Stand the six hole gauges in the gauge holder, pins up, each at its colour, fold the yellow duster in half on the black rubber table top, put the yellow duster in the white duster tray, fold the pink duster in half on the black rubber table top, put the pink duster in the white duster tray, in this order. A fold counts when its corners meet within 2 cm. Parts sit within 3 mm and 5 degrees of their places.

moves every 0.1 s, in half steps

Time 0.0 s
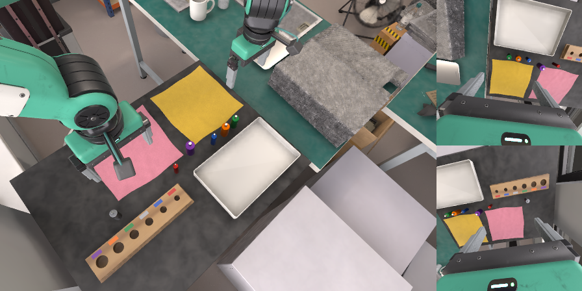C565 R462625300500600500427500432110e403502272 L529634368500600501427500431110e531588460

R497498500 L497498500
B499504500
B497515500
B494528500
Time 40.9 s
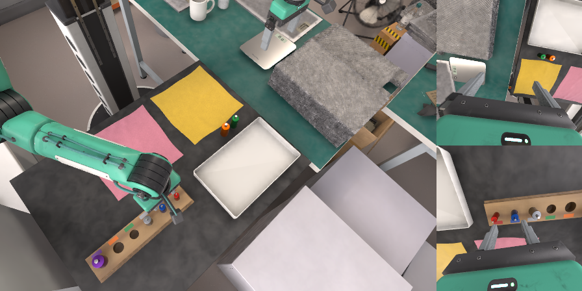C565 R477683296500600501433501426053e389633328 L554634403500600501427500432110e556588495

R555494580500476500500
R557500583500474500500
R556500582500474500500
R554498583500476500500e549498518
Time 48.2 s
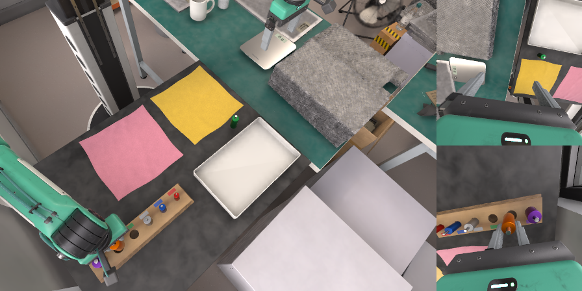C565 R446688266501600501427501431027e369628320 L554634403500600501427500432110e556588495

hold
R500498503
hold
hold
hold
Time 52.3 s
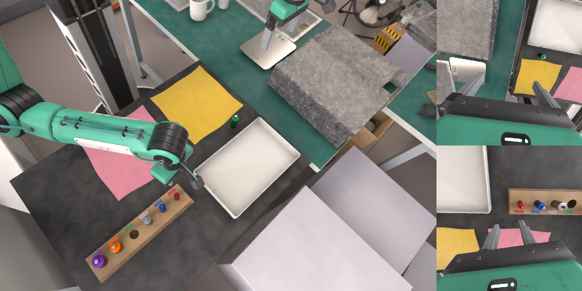C565 R485680313499600500442500418044e393635332 L554634403500600501427500432110e556588495

R563500578501492499500e554500524
R562498576500490500500
R563498578499490499500
R563498581499492499500
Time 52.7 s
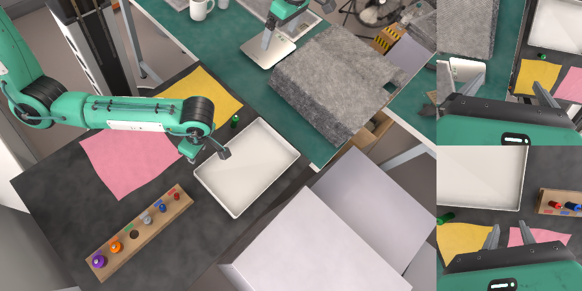C565 R498680328500600500447500415044e406635339 L554634403500600501427500432110e556588495

R562498579500492500500
R563498578501490499500
R565498579501490499500
R562500579500492500500
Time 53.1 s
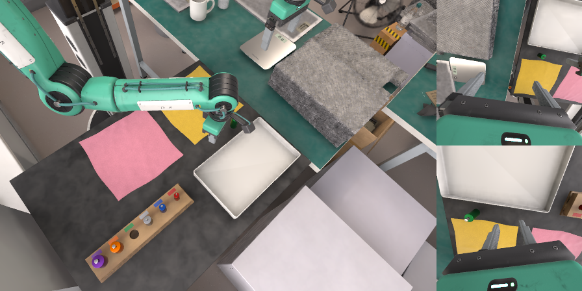C565 R514680347499600500454500411044e419633347 L554634403500600501427500432110e556588495

R563500578500492500500
R561504575500492500500
R555508572500490500500e561468525
R543512556500492497500e549468509
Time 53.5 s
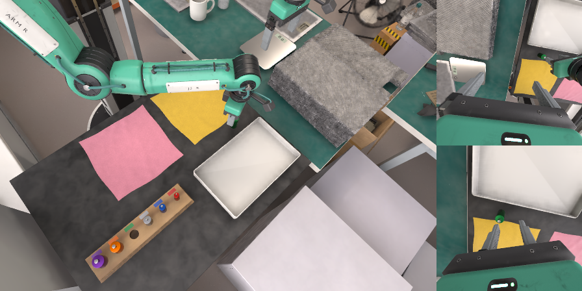C565 R528682364499600499460499408044e434627355 L555634403500600501427500432110e556589495

R527516532500494497500e532476503
R512514516e521484499
hold
hold
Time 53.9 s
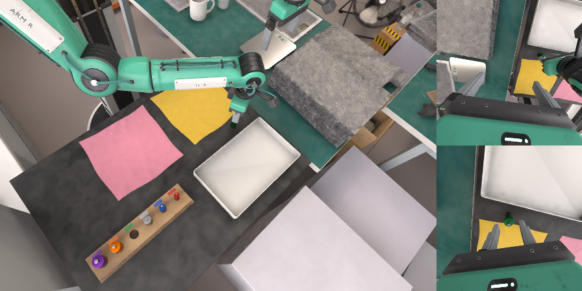C565 R531684367500600500462499408044e438624356 L554634403500600501427500432110e556589495

hold
R496500501
hold
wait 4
R496498498
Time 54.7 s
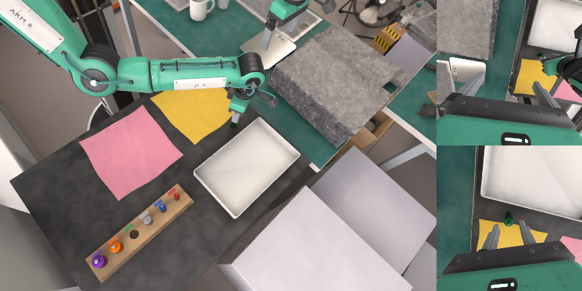C565 R531685367500600500462500408044e438624356 L554634403500600501427500432110e556588495

hold
hold
hold
R488508505500500500505
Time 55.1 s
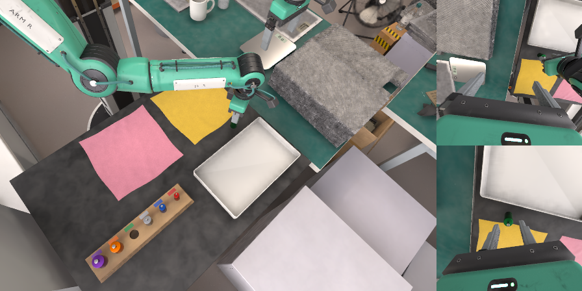C565 R530685366500600500462500408044e437624355 L554634403500600501427500432110e556588495

R483522511
R486538508e497504503
R493548504e507492493
R496544501e512490495
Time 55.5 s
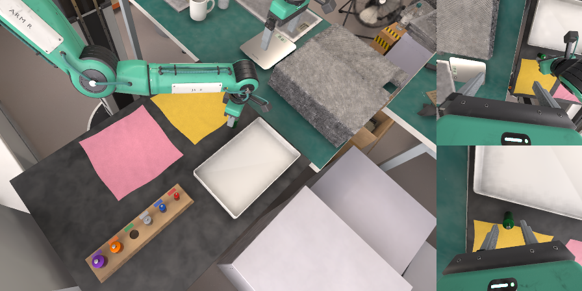C565 R528694368499600499462499407049e436625355 L554634403500600501427500432110e556589495

R497528500
R497512500
hold
hold
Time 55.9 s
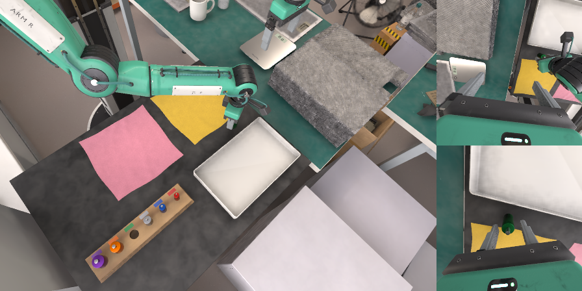C565 R528697368500600500462500407049e437625355 L554634403500600501427500432110e556589495

hold
R497498500500500500460
R497498500500500500460
R497498500500500500463
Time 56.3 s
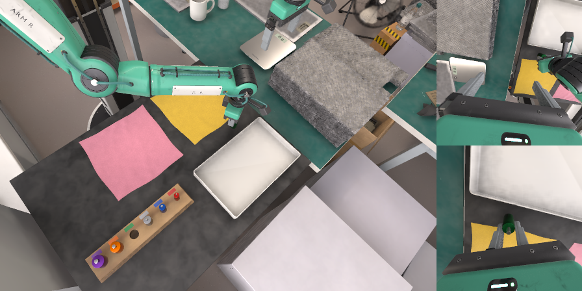C565 R528697368500600500462500407024e437625355 L554634403500600501427500432110e556589495

hold
R497496500
R497478500
R496454498500502500500
R488432490500504500500
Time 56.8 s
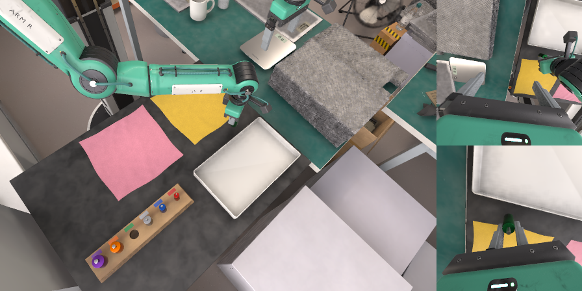C565 R528692368500600500461500408024e436625354 L554634403500600501427500432110e556589495

R480418478500508500500
R465422459500512500500
R452436441500514500500
R439456428500516500500
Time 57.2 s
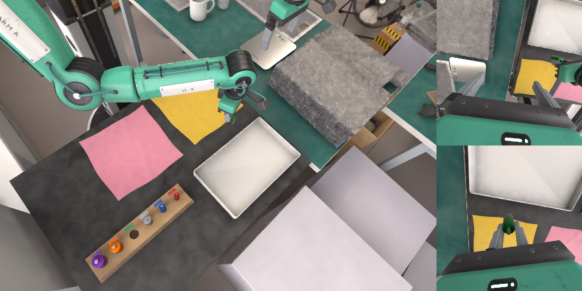C565 R523678361500600500455500411024e429627346 L554634403500600501427500432110e556589495

R435472421501518501500
R434486419501518501500
R435494421500518500500e442506455
R435498421500518500500
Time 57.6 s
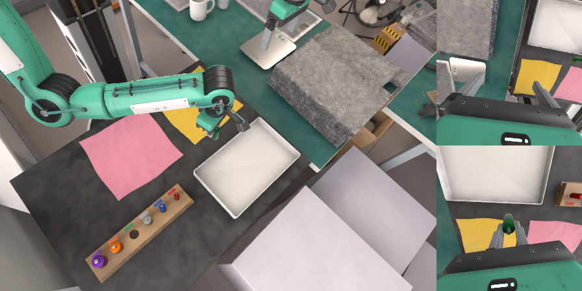C565 R508673342500600500442500418024e415630336 L554634403500600501427500432110e556589495

R434498419500516500500
R434498419499516501500
R434498419499518501500
R434498419500518500500
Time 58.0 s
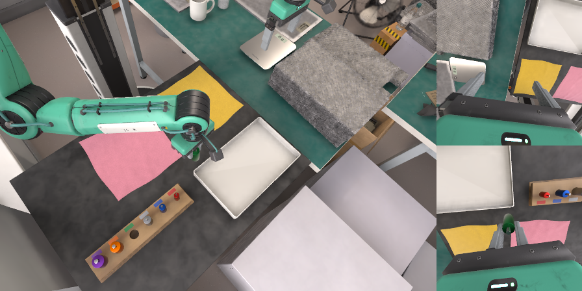C565 R494673324500600500432500427024e401630328 L554634403500600501427500432110e556588495

R434498419500516500500
R434498419500516500500
R436498418500518500500
R435498421500518500500
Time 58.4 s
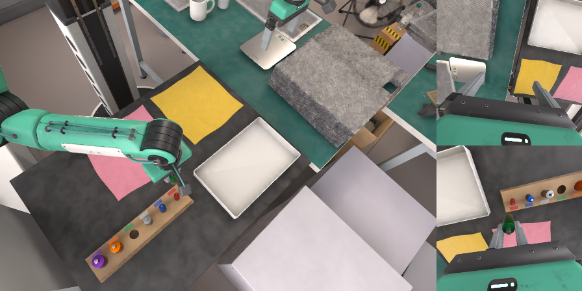C565 R480673306500600501423500436024e388629323 L554634403500600501427500432110e556588495

R434498419499518501500
R434498419497518500500e453482473
R434498419499516499500
R435508421500516500500
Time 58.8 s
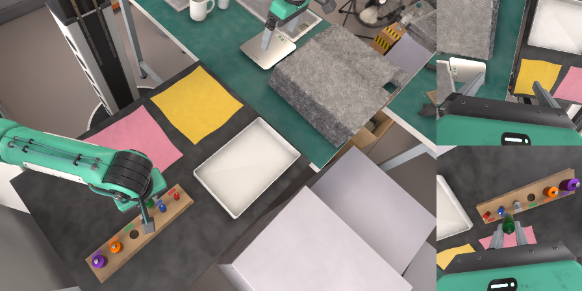C565 R465673288500600500415500447024e377626318 L554634403500600501427500432110e556588495

R441522427500518500500
R456544446500516500500
R473562468500510500500
R486558485497506500500
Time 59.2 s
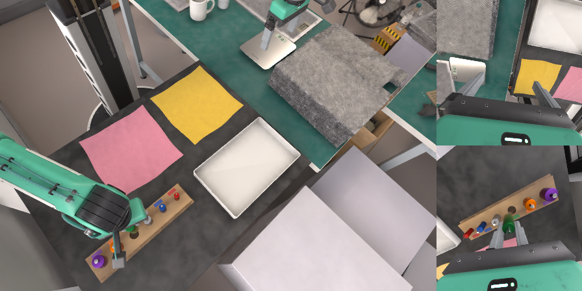C565 R456683276499600501410500457024e372625317 L554634403500600501427500432110e556588495

R496540498
R500520503
hold
hold
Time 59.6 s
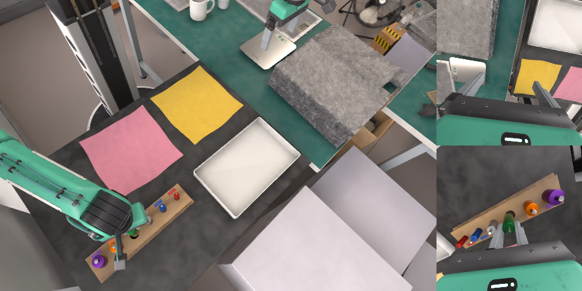C565 R455689275499600500409499458024e373627318 L554634403500600501427500432110e556588495

hold
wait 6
R496498498
R494500497
R493500495
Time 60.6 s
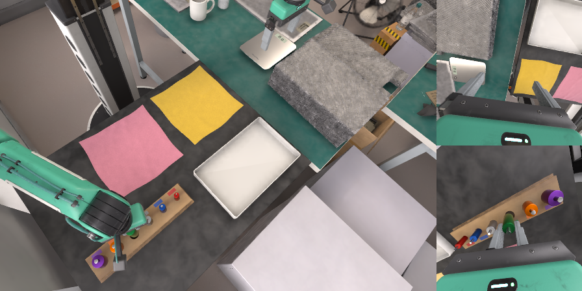C565 R455689275500600500409499458024e373627318 L554634403500600501427500432110e556588495

R494502497
R497506500
R499510501
R499510501
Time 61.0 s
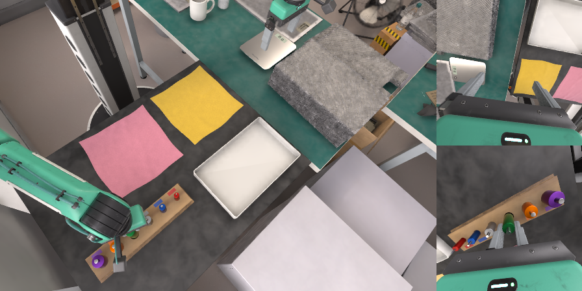C565 R455690274500600500409499458024e373627319 L554634403500600501427500432110e556588495

R499508501
R499508501
R499510501501500499500
R499510501
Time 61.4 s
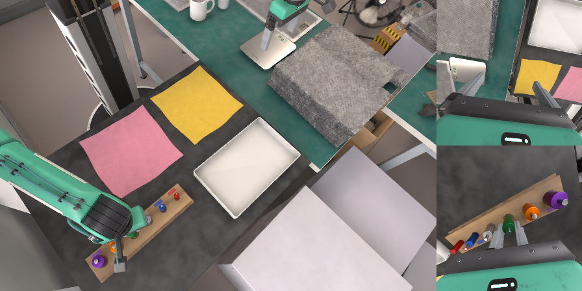C565 R454693274500600500409500458024e373627319 L554634403500600501427500432110e556588495

R499510501
R499508501
R499506501
hold
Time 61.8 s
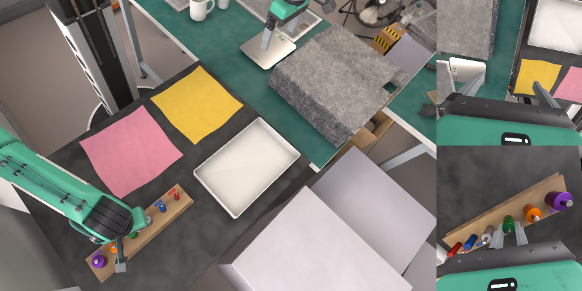C565 R454695274500600500409500458024e374627319 L554634403500600501427500432110e556588495

hold
hold
R499498501500500500517 L499498501500500500460
L499498501500500500460
L499498501500500500460
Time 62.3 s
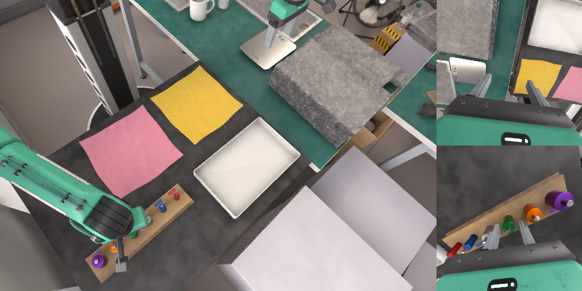C565 R455695274500600500409500458041e374628320 L554634403500600501427500432070e556588495

L499498501500500500462
hold
hold
hold
R499498501
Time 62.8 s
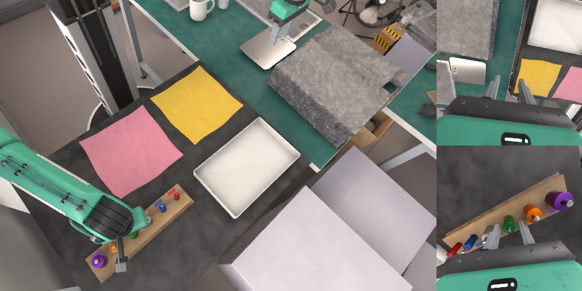C565 R455695274500600500409500458041e374628320 L554634403499600501427500432041e556588495

R499488501500502500500 L493498501500504500500
R499468501500504500500 L487498504500510500500
R500448511500508500500 L480498505499520499500
R504436528500516500500 L471498507499528499500
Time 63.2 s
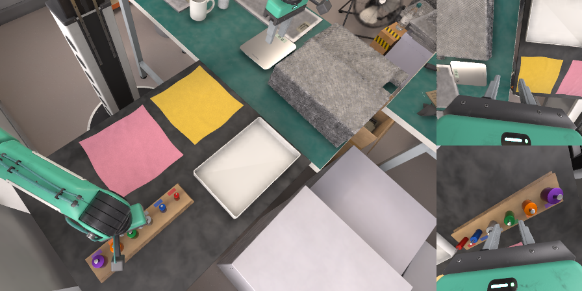C565 R455687276500600500407500463041e373627319 L552634403500600500420500440041e556588495

R509450554500522500500 L467498509500532500500
R516476580500528500500 L466498507500536500500
R520496599501532499500 L466500507500536500500
R521500600501534499500e508532547 L466500507500536500500
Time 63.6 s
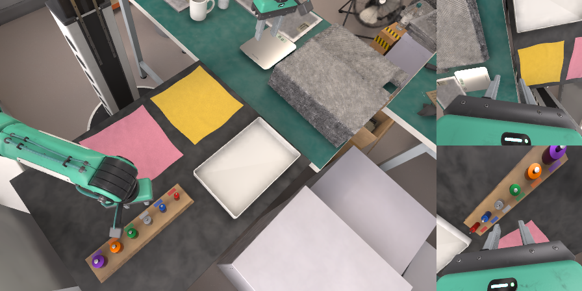C565 R459682294500600500401500484041e372632326 L544634405500600500407500463041e556588496

R520500601501534501500 L466498507500536500500
R520500601501532501500 L466498507500536500500
R520500601500532500500 L466498507500536500500
R520500599500532500500 L466498507500536500500
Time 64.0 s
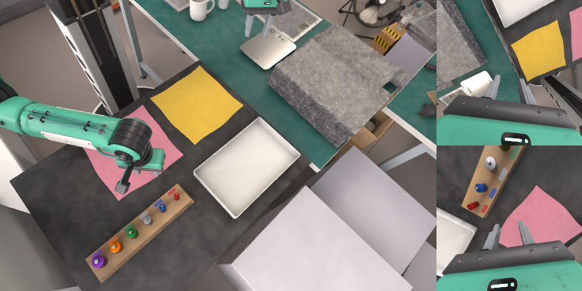C565 R464682316500600500400500510041e374639339 L537634406500600500400500491041e556588496

R518500600500532500500 L466498507500536500500
R520500601501534499500 L466500507500536500500
R520500599501534499500 L464502506500536500500
R520500599500532500500 L463502507500536500500
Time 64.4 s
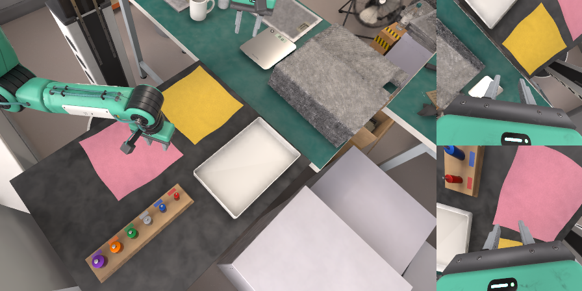C565 R469682338500600500406500535041e379645355 L530635408500600500402500519041e556588496

R518500600501532501500e524514570 L464504506500536500500
R520500601500532500500e522510572 L464508506500536500500
R520502599500534500500e521508579 L464514506500536500500
R518506600500534500500e522504583 L464520508500536500500
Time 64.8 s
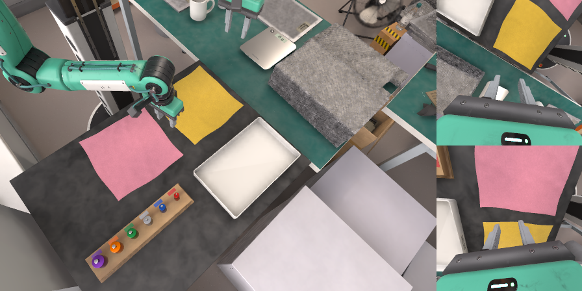C565 R474683360500600500418500558041e383648372 L523638409500600500411500545041e556589495

R516522588500530500500e515502576 L466528507500536500500
R513546567501526499500e506500560 L464540506500536500500
R505554541501520499500e501500540 L469558504500532500500
R502544517500512500500e499500520 L477582502500524500500
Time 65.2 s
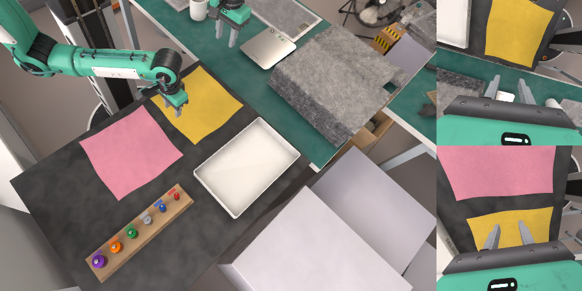C565 R476691372500600500429500571041e385648385 L517647410500600500424500565041e554593494

R498530504500506500500e500500506 L486600502500514500500
L493602501499508499500
R497502500 L496602501
L497602503500502500500
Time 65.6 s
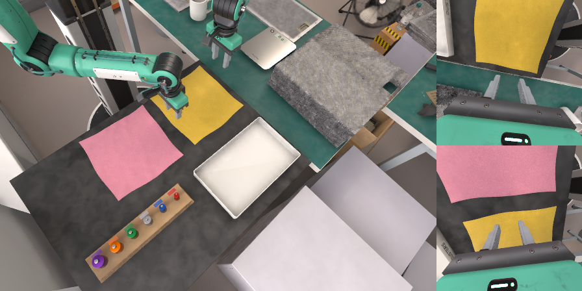C565 R476695373499600500431499572041e385648386 L516673411500600500429500570041e549601495

L499598501500504500500
L497596500
L497578500499502499500
L497554500
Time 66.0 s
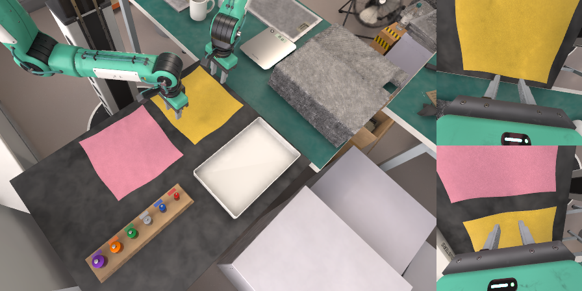C565 R476695373500600500431499572041e385648386 L516692411500600500431500572041e545608493

L497530500
L497510500
hold
hold
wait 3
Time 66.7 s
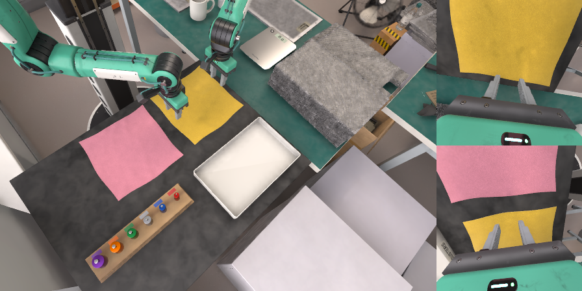C565 R476695373500600500431499572041e385648386 L516695411500600500431500572041e544609493

hold
L496496501
hold
hold
hold
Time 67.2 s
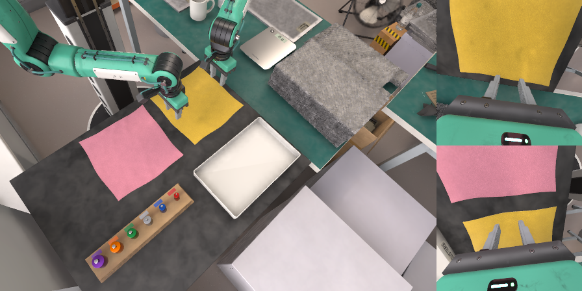C565 R476695373500600500431499572041e385648386 L516694411500600500431500572041e544609493

R497520497 L500518500
R496540493500498500500 L503534500
R497542494 L501538501
R499534499 L499534501
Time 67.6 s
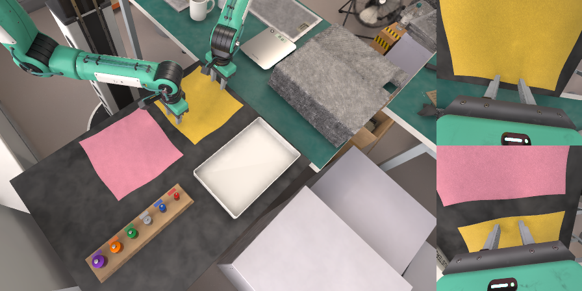C565 R476703372499600500430499572041e385648386 L516702411500600500430500572041e542611492

R497524500 L497524500
R496512501 L497512500
R497510500
hold
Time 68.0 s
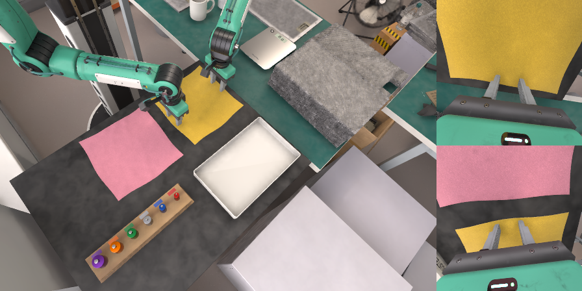C565 R476704372499600500430499572041e385648386 L516704411500600500431500572041e541612492

hold
hold
hold
R497506500
hold
R497504500
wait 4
R497504500500500500490 L497504500500498500490
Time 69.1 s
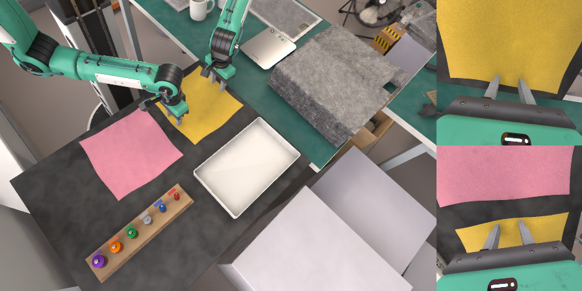C565 R476704372499600500430499572040e385648386 L516704411500600500430500572041e541613492

R497504500500500500490 L497504500500498500490
R496504501501500499490 L497504500499500501490
R496504501501500499490 L499504501499500501490
R497504500500500500490 L499504501500500500490
